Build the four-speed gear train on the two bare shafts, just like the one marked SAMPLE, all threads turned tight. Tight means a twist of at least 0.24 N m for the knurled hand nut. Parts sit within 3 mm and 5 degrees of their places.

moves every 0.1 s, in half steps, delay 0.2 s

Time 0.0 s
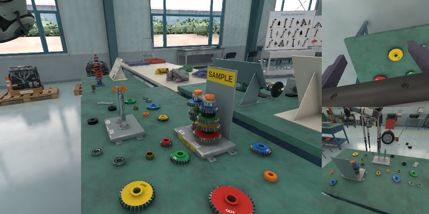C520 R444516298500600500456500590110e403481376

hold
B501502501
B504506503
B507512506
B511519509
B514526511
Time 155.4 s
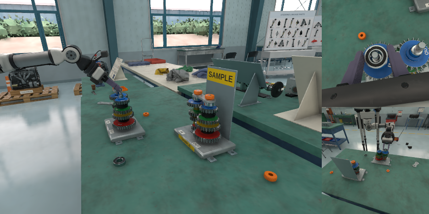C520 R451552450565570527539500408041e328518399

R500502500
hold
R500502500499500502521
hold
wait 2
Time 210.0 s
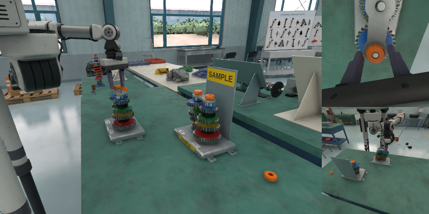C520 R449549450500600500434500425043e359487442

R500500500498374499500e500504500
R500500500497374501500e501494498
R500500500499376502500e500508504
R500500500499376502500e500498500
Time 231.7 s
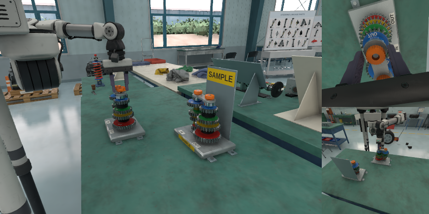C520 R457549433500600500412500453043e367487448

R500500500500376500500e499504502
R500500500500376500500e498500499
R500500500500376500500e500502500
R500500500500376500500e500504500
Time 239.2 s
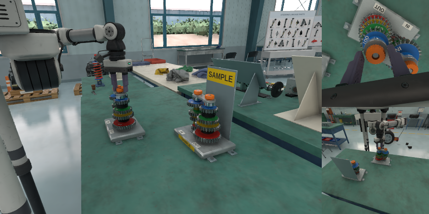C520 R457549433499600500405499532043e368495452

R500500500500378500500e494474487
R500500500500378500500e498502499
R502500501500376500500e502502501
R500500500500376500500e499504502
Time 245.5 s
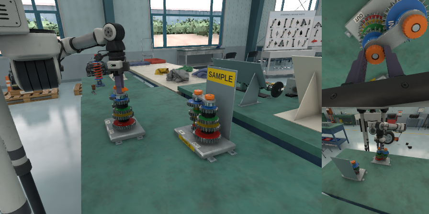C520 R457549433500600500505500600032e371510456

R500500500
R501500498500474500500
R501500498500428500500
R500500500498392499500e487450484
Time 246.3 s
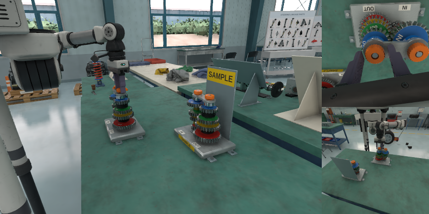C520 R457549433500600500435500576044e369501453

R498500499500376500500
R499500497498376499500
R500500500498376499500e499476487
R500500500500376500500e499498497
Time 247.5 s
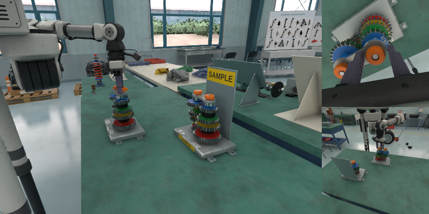C520 R457549433500600501520501402044e367487448

R500500500500378500500e499504502
R500500500500376500500e500492496
R500500500500376500500e498500499
R500500500499376502500e501492496
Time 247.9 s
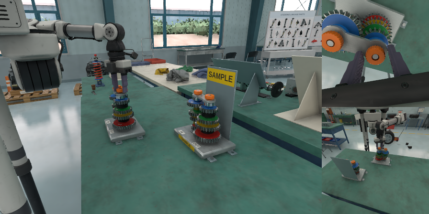C520 R457549433500600500588500452044e367487448

R500500500499376502500e502500501
R500500500500376500500e504490495
R500500500500376500500e501496498
R500500500499404502500
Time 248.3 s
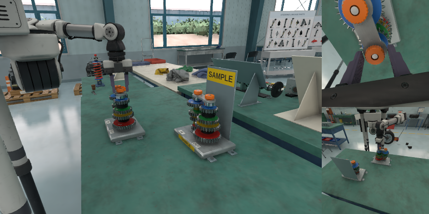C520 R457549433500600500593500538044e367486447

R500500500500450500500e503494497
hold
R500500500500498500500
R500500500
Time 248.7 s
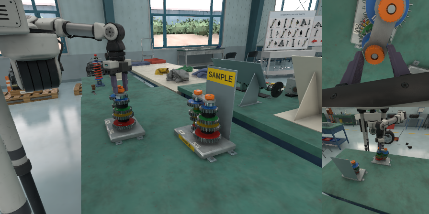C520 R457549433500600500560500580044e367484447

hold
R500500500500502500460
R500500500500500500460
R500500500500500500460
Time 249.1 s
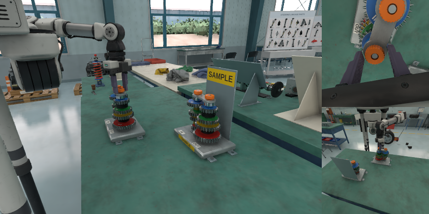C520 R457549433500600500559500581044e367484447

R500500500500500500463
hold
hold
R502500501500526500500
R502500501501574498500
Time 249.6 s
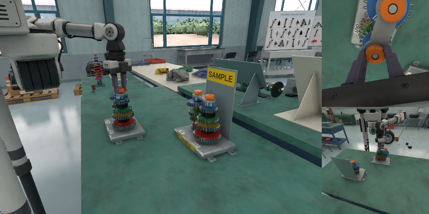C520 R457549433500600500559500581032e367484447

R502500501501610498500
R501500503501622498500
R501500503501624498500e504564523
R501500503501626498500
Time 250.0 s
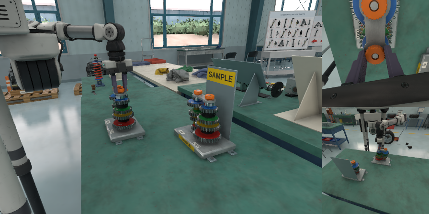C520 R457549433499600500587501548032e368490449

R501500503501626498500
R501500503501624498500
R501500503499624497500e500524504
R501500503499624497500e502512501
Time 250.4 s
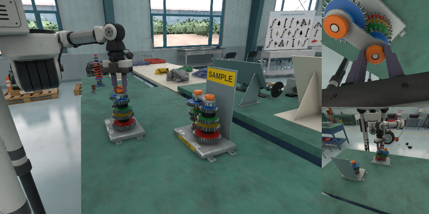C520 R457549433499600500593501464032e369501454

R501500503499624497500e497498497
R501500503499626497500e498506499
R502500501501626498500e499494497
R502500501501624498500e500504500
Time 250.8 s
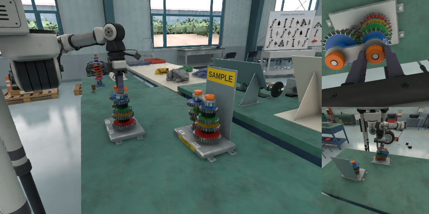C520 R457549433499600500532500405032e370505454

R502500501499624497500e495494496
R502500501501624498500
R502500501501624498500e503498499
R502500501501624498500e502506501
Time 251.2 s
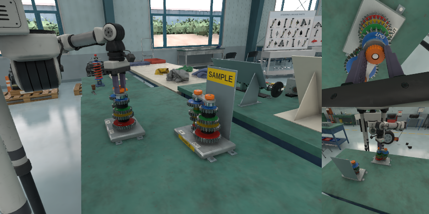C520 R457550433500600500447500415032e369504454

R502500501501624498500e497492497
R502500501501626498500e500504500
R502500501501624498500e497492497
R502500501501624498500e500504500
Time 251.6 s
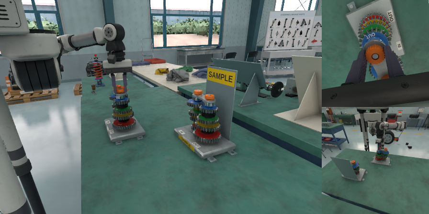C520 R457550433500600500403500475032e370505454

R502500501501624498500e498502499
R500498500501624498500e498504499
R500498500501624498500
R500498500501624498500e507542509
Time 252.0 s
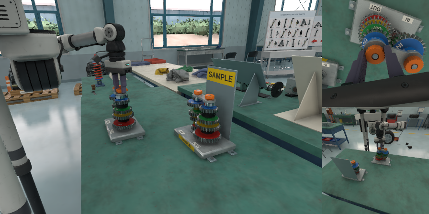C520 R457550433499600500426499568032e370505455

R499498502500598500500
R499498502500552500500
hold
hold
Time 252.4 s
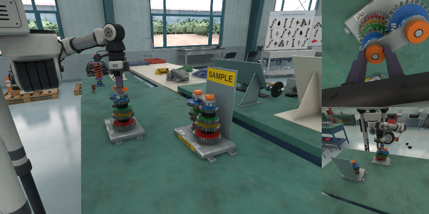C520 R457550433500600500499500600032e371511456

hold
R499498502500498500512
hold
hold
hold
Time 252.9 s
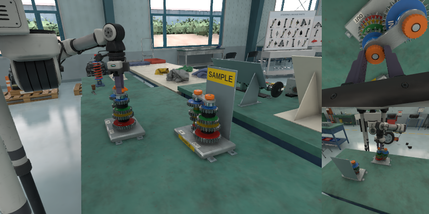C520 R457550433500600500506500600032e372512456

hold
hold
R500500500500474500500
R500500500500428500500
R501500498498390499500e488454487
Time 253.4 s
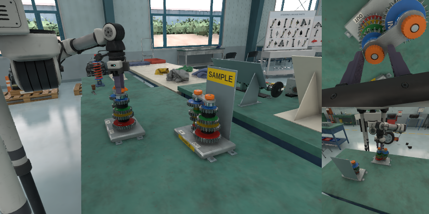C520 R457549433500600500506500600044e371512456

R501500498498376499500
R500500500499374502500
R500500500499374502500
R500500500500374500500
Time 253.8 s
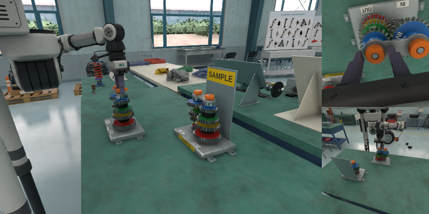C520 R457549433500600500444500583044e369504454

R500500500500376500500
R500500500500376500500e492438476
R500500500498374499500e495454479
R500500500498374499500e496476488
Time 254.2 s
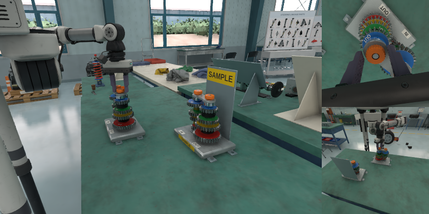C520 R457550433500600500400500508044e368493450

R500500500500376500500e498502499
R500500500499376502500e501496498
R501500498500374500500e499506502
R500500500500374500500e500498500
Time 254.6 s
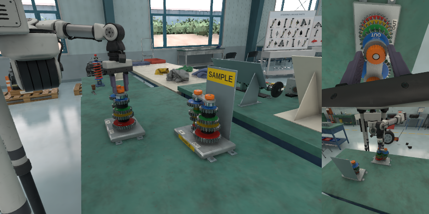C520 R457549433500600500430500428044e367486448

R500500500500376500500e499504502
R499500502499376502500e499502502
R500500500500374500500e503500499
R500500500500374500500e499504502
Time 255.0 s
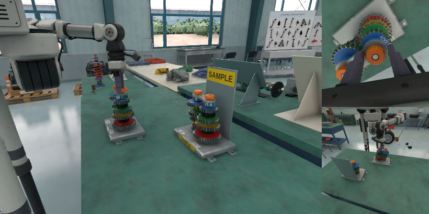C520 R457550433500600500512500401044e367486448

R500500500500374500500e499496497
R500500500500374500500e502502501
R500500500499374502500e500500500
R501500498499376502500e503502503
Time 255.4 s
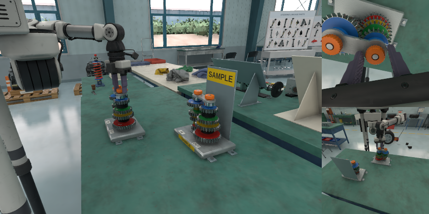C520 R457550433500600500584500446044e367487448

R500500500500376500500e504504501
R500500500500376500500e499494497
R500500500500374500500
R500500500499400502500e500460483
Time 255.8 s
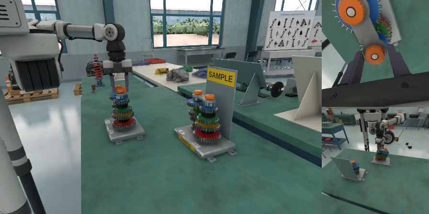C520 R457549433500600500595500531044e367487448

R500500500500448500500
hold
hold
hold
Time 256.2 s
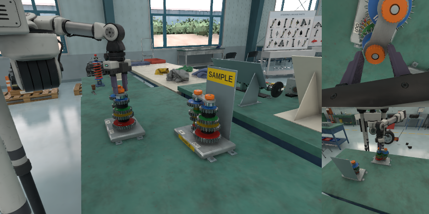C520 R457550433500600500555500583044e367482445

R500500500500500500460
R500500500500500500460
R500500500500500500460
R500500500500500500463
hold
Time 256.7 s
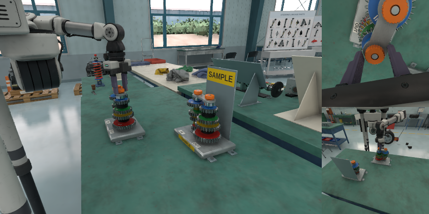C520 R457550433500600500555500584037e367482445

hold
R500500500500526500500
R500500500500572500500
R502500501500608500500
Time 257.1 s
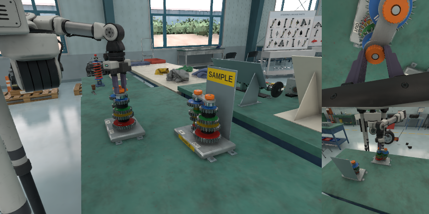C520 R457550433500600500556500583032e367481445

R502500501500620500500
R501500503501622498500
R501500503501622498500e505560521
R501500503501622498500
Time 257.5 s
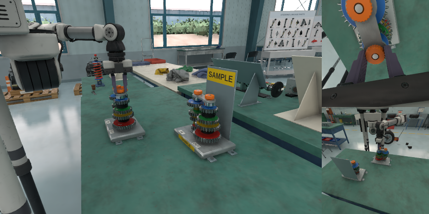C520 R457550433500600500597500524032e368490449

R501498503501622498500
R501498503501622498500
R501498503501622498500e504524506
R501498503501622498500e503514503
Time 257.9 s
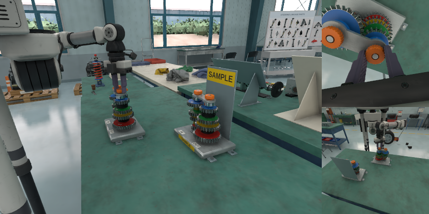C520 R457550433499600500581501442032e369501453

R501498503499622497500e496504499
R502498501499622497500e498504499
R502498501499620497500e497494497
R502498501501622498500e498500499
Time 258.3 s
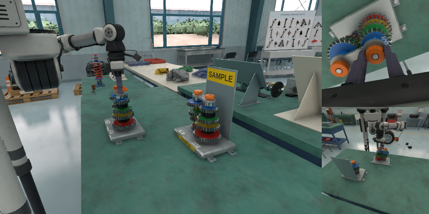C520 R457550433499600500508500400032e370505454

R502498501501622498500e502506501
R502498501501622498500e500502500
R502498501501622498500e503498499
R502498501501622498500e499494497
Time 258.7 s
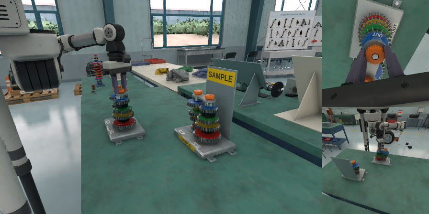C520 R457550433500600500430500428032e370505454

R502498501501622498500e499510502
R502498501501622498500e496496499
R502498501501622498500e500502500
R502498501501622498500e497490497
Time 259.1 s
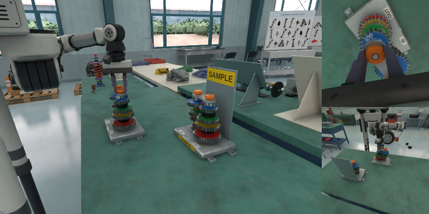C520 R457550433499600500400499507032e370505455

R502498501501622498500e497508501
R500498500501622498500e497496497
R500498500501622498500e500508500
R500498500500596500500
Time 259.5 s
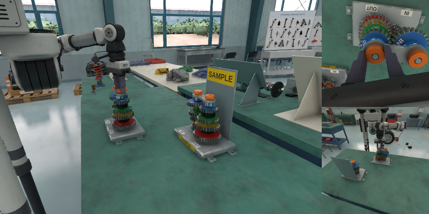C520 R457550433499600500432499573032e370505455

R500498500500552500500
hold
R499500502
R499500502500502500500
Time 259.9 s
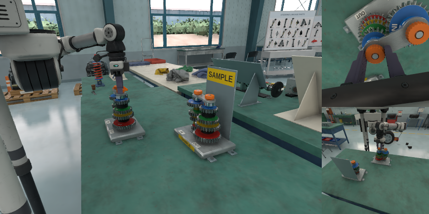C520 R457550433500600500490500599033e370507455

hold
hold
R499500502500514500500
R499500502500526500500e500502500
R499500502500522500500
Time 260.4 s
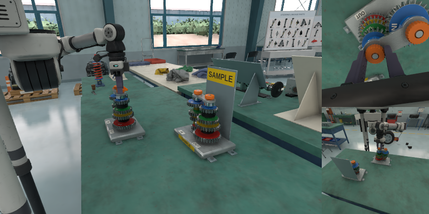C520 R457550433500600500490500600032e370508455

R499500502500510500500
hold
hold
R499500502500516500500
